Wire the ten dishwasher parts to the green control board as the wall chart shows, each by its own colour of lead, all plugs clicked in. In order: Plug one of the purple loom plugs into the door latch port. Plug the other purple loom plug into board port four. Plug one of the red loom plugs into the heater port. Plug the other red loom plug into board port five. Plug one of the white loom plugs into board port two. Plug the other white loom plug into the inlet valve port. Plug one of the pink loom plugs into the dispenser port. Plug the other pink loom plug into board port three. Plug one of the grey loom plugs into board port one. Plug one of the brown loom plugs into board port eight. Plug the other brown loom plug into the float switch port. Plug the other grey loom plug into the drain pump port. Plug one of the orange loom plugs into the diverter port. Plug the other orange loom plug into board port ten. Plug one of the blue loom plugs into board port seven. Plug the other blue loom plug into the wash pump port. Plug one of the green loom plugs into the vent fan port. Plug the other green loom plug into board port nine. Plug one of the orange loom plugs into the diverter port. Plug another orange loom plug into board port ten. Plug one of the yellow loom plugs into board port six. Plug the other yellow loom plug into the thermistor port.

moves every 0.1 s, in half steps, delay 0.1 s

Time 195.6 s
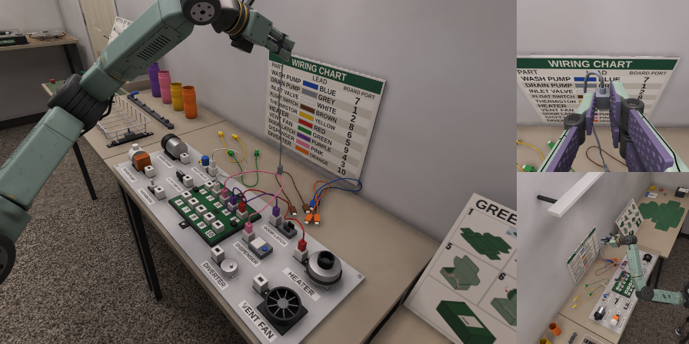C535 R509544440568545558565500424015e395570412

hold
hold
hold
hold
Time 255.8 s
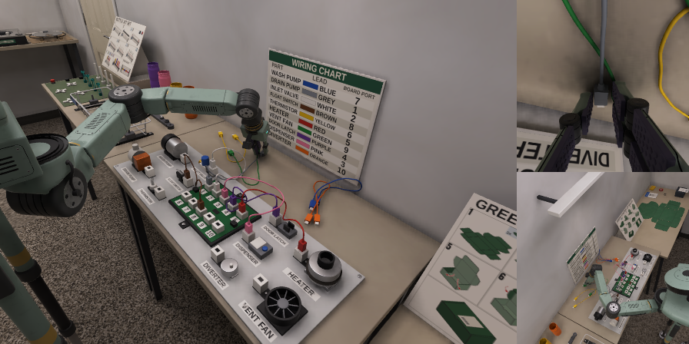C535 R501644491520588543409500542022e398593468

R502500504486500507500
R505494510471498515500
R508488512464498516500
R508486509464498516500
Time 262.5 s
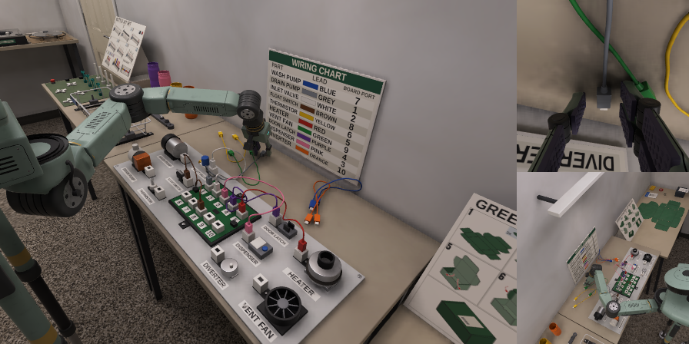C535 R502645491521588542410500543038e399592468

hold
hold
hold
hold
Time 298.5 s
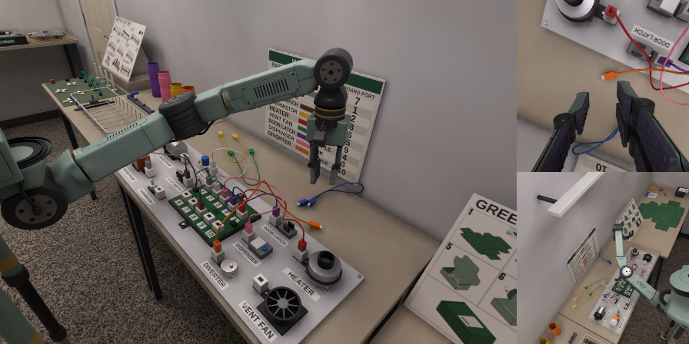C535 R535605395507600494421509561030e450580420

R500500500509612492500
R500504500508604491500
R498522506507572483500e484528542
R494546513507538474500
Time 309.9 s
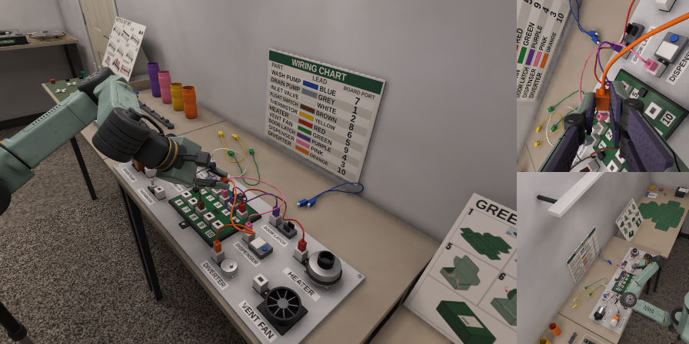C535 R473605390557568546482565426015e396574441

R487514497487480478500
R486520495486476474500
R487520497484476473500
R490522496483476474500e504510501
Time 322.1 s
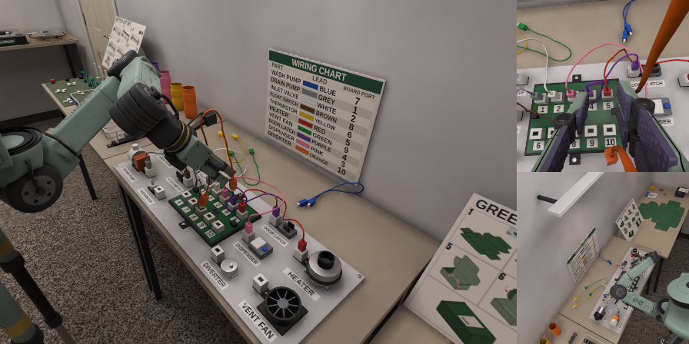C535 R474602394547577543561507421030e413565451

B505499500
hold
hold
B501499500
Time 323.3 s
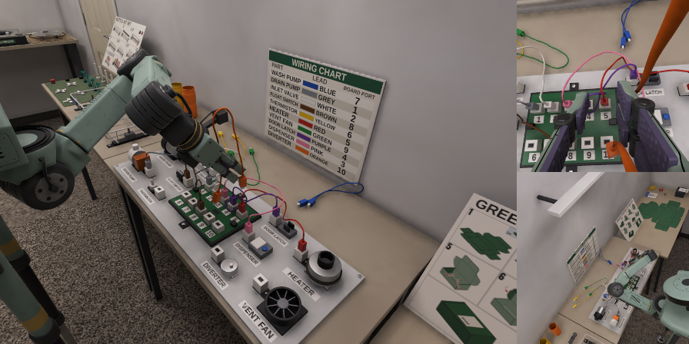C535 R480602397547577543561507421030e418565454

B510497500
B510497500
B510497500
B509497500
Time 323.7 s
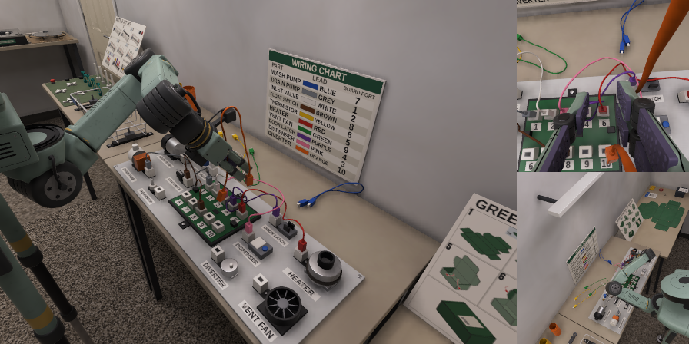C535 R483602399547577543561507421030e422565456

B508497500
B507497500
B506498500
B505499500
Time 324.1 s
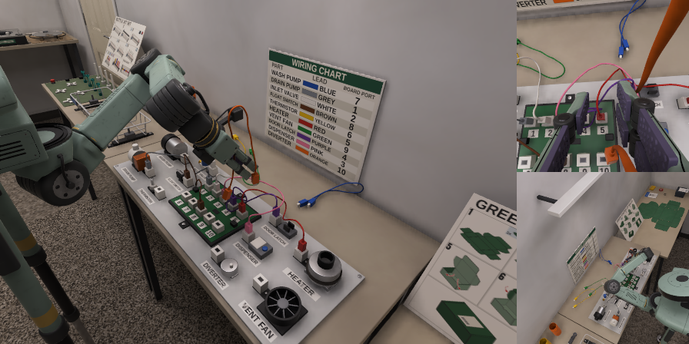C535 R487602400547577543561507421030e425565457

B503499500
hold
B501500500
B502500500
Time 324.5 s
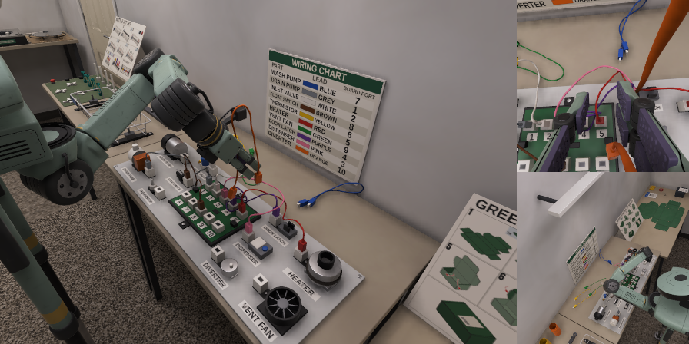C535 R488602401547577543561507421030e427565458

B504499500
B506498500
B508497499
B509497499
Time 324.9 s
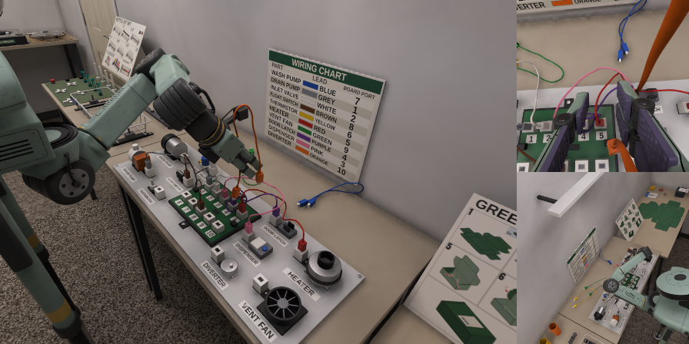C535 R490602401547577543561507421030e429565459

B510497500
B510497500
B510497500
B510497500
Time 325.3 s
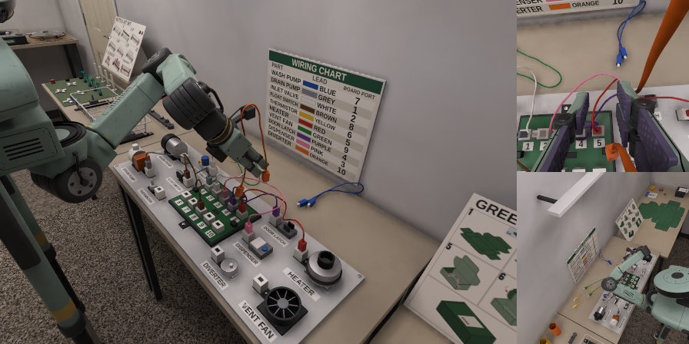C535 R493602403547577543561507421030e432565460

B509497500
B508497500
B507498500
B506499500
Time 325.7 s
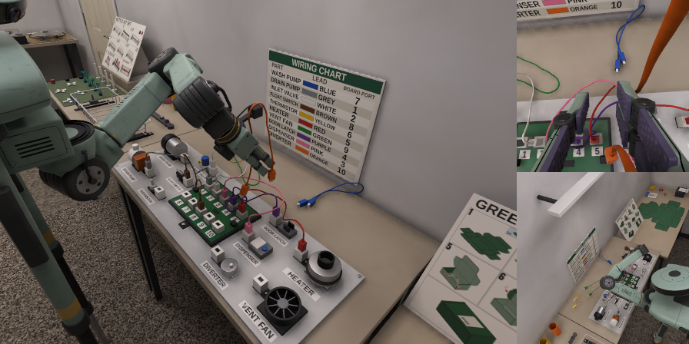C535 R497602404547577543561507421030e436565462

B504499500
hold
hold
hold
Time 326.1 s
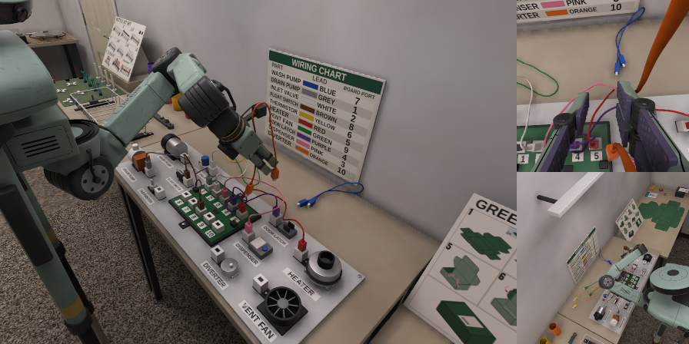C535 R499602405547577543561507421030e437565462

hold
hold
hold
R528494511494502513500
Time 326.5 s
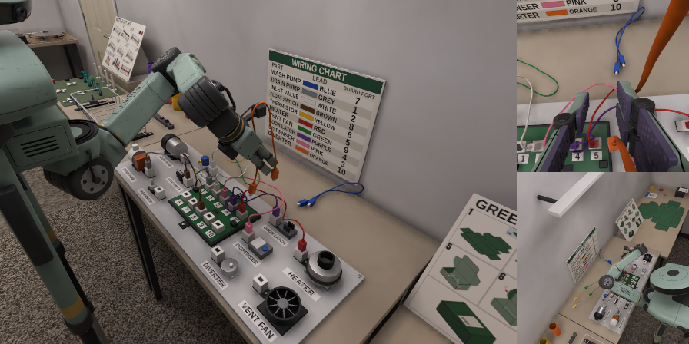C535 R499602405547577543561507421030e437565462

R554490523486504528500
R571492531481504534500
R571496531482506532500
R571496531481506531500
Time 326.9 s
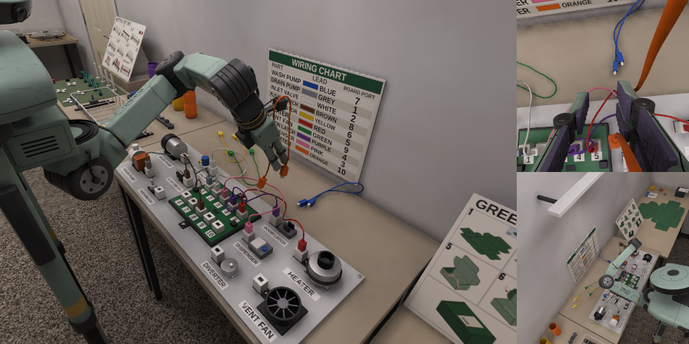C535 R509601410532588534557510419030e442569461

R569498531481506531500
R567508530481508531500
R566520528482508529500e540508466
R554538523481506528500e538514469
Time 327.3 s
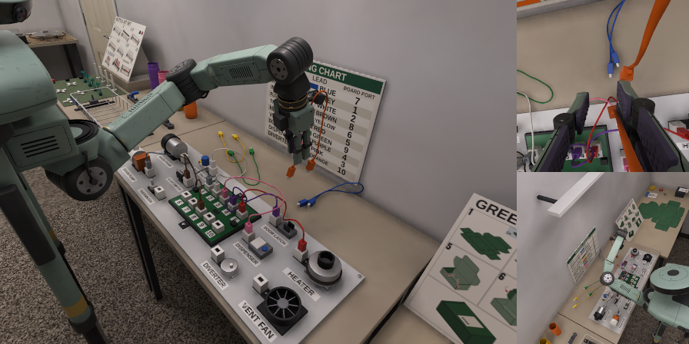C535 R523601416512597519550511414030e450573455

R538552517481506528500e535526475
R525568511479508530500e531530480
R519572509478508528500e531528480
R515572508478506528500e528526477
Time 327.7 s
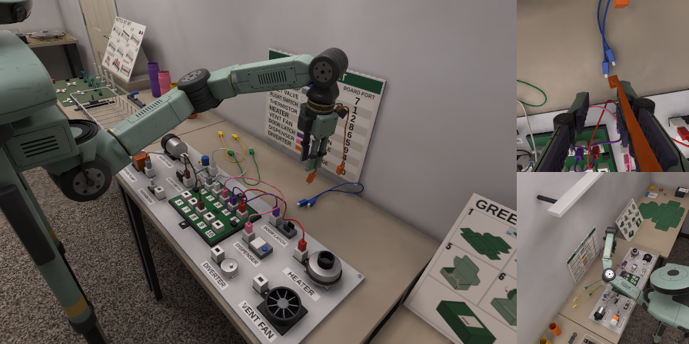C535 R531613419491599504544508411030e458578450

R513572506479506527500e529524473
R515580508479506524500e534532471
R515582508483504520500e528538474
R510558506489502512500e519528482
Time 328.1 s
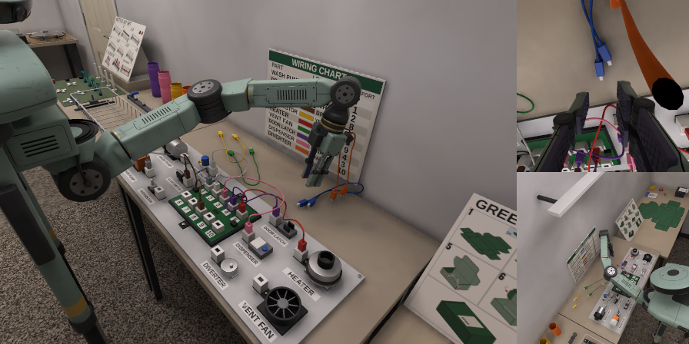C535 R534628421472596490539502408030e464585444

R504522501
hold
hold
hold
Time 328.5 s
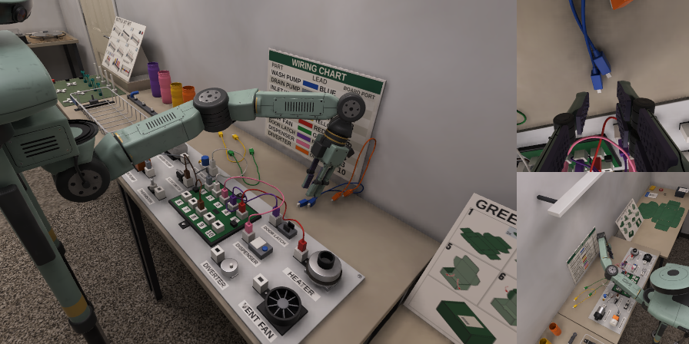C535 R535633421469594487539500408030e465586443

hold
R500500500
hold
hold
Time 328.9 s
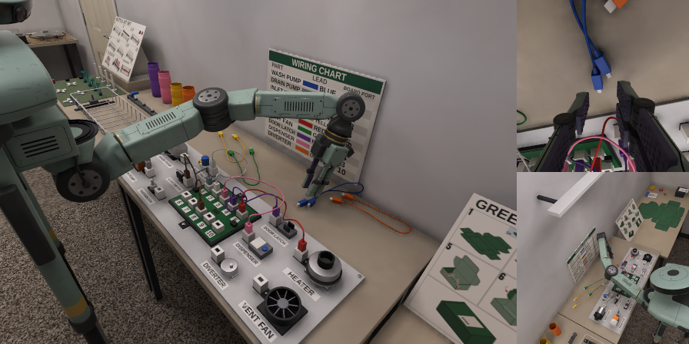C535 R535634421469594487539500408030e465586444

R481516497500490500488
R463532494500480500500
R457542494500478500500
R467540495499482502500
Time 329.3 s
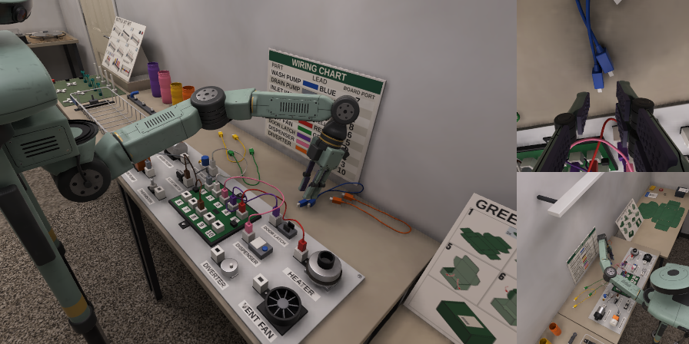C535 R530638421471594485547501412023e460587452

R481538497
R494530500499496502510
R506518502
R510506506
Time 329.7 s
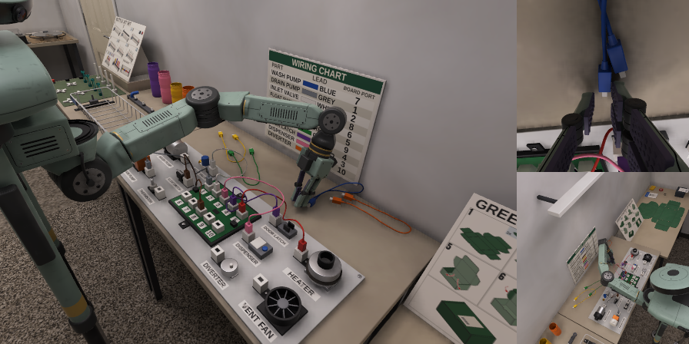C535 R527644420471594483552500415020e458589455

R513500509
R516500509
R518500510
R518502510
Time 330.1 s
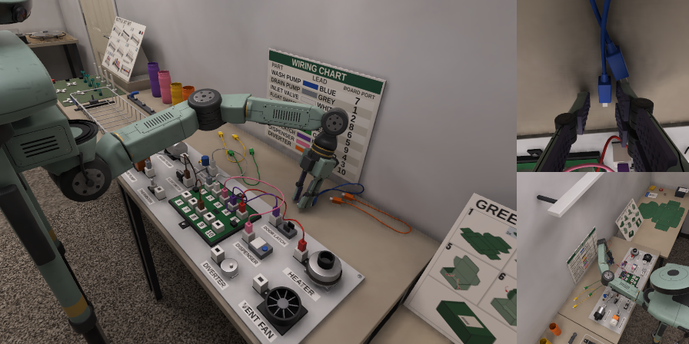C535 R530645422471594482552500415028e460591452

R518502510
R516502509
R510500506501500498500
hold
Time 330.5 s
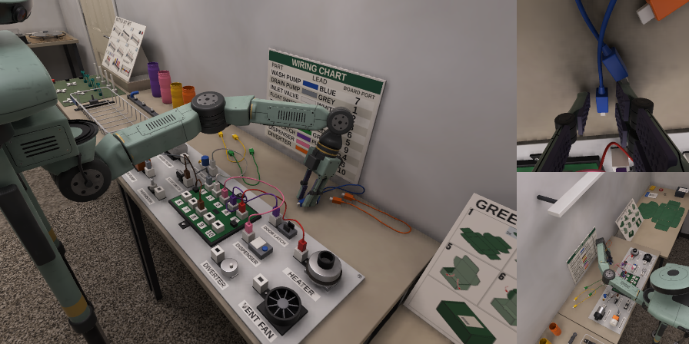C535 R533645424471594482552500415028e462591450

hold
hold
hold
R499484502499494502495
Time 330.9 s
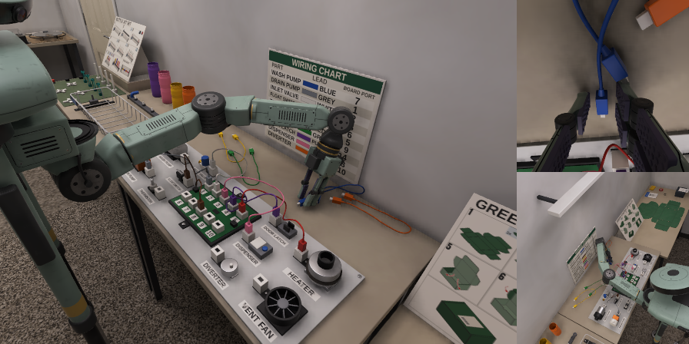C535 R533645424471594483552500415028e462591450

R499474502499488502500
R499490502
R500516500
R502522501
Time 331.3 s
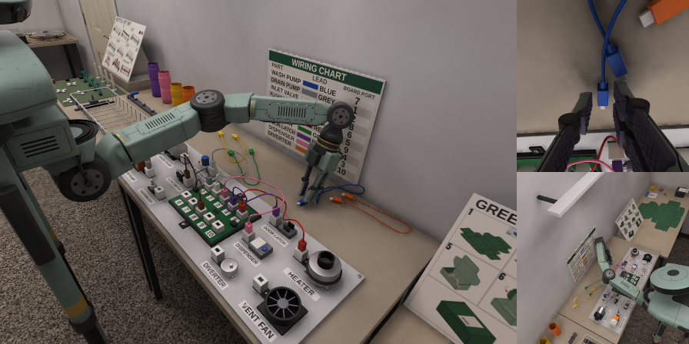C535 R533642424472594481557500418023e461590450

R502516504500498500500
R503502503
R505498504
R504502501
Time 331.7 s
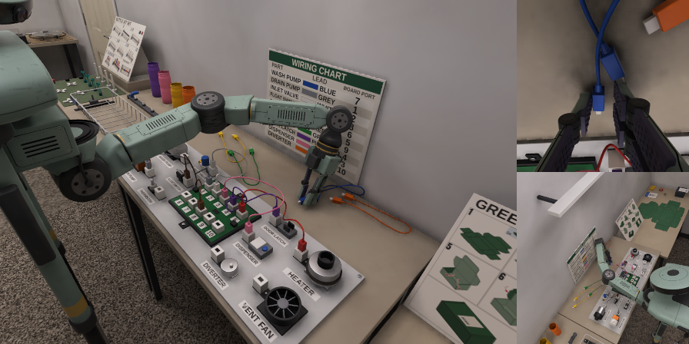C535 R534645425472594480557500418023e461591451

R502504501
hold
hold
R500502500500500500477
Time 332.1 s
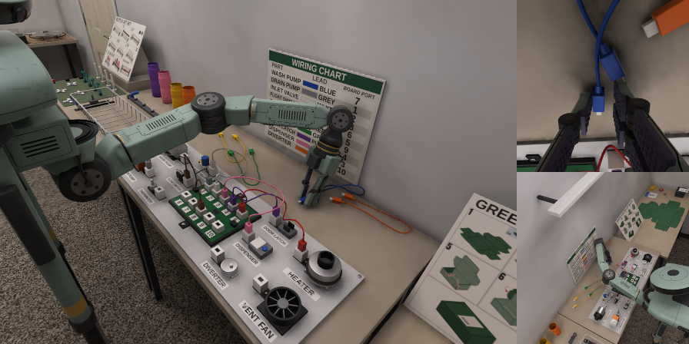C535 R534645425472594480557500418023e462592450

hold
hold
hold
hold
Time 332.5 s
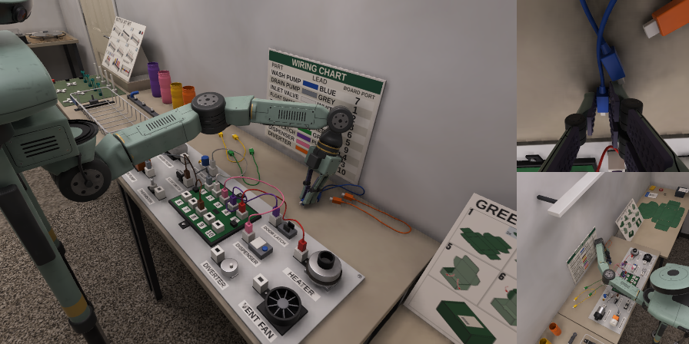C535 R534646425472594480557500418013e462592451

hold
R500478500504500495500
R498440499512500484500
R497430497512500481500
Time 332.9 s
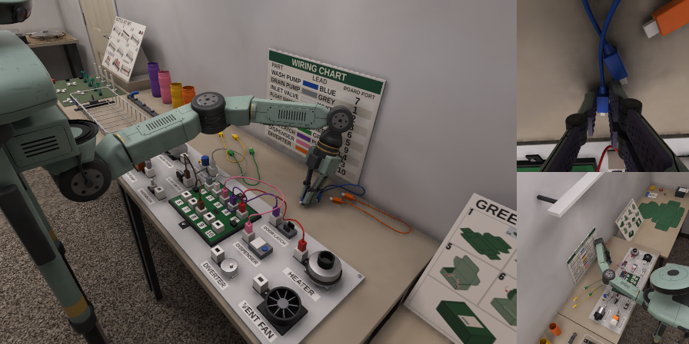C535 R534645425473594481557500418012e461591451

R497458497508500488500
hold
hold
R500500500
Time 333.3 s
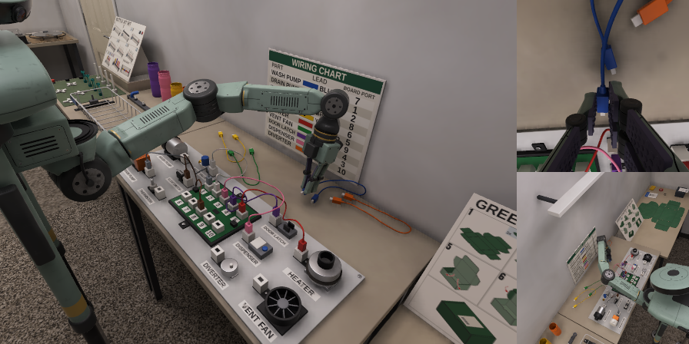C535 R534635425482597487557500418012e457584453

hold
hold
hold
B498500500
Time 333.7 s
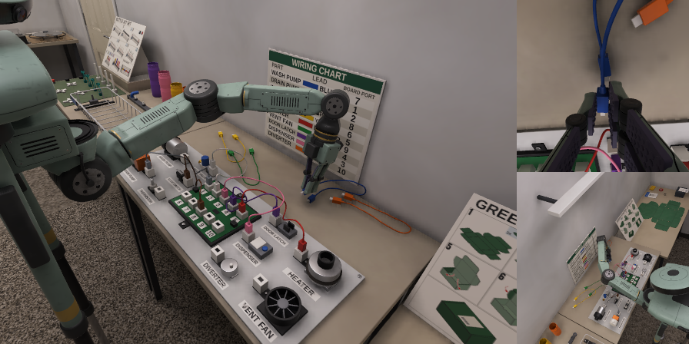C535 R534635425481597487557500418012e457584453

B489500500
B474501500
B460501500
B457501499
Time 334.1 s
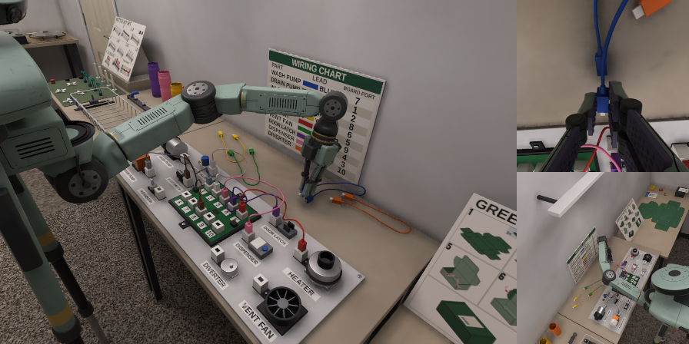C535 R531636422481597487557500418012e454584450

B465500499
B483500500
hold
hold
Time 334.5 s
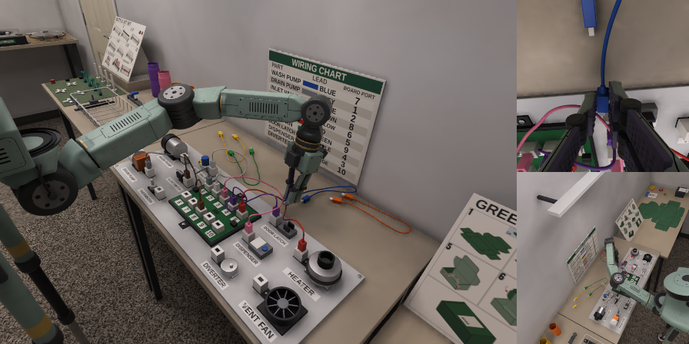C535 R519635412482598488557500418012e443584441

hold
hold
hold
hold
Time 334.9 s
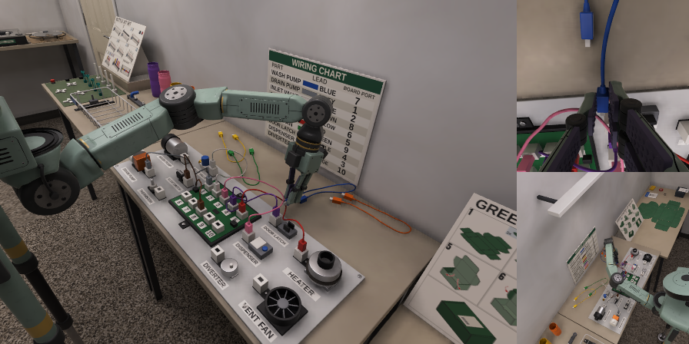C535 R520635413481597487557500418012e444584442

hold
hold
R500496503501502498500
R503488508504504495500
